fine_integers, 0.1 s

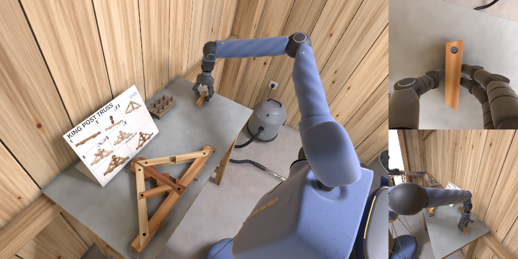R 808 -485 34, 1 0 -100, -95 -30 -1, 27, tips 0 -26 177, 15 23 179, -15 24 179. Base. Camera 192 523 1024, 36 -56 -74, -78 -62 10
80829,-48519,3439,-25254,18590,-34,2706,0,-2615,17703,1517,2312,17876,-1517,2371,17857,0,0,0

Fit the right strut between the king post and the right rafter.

80825,-48530,3405,-25253,18594,-29,965,0,-193,16648,1517,625,17167,-1517,679,17149,2,-2,2
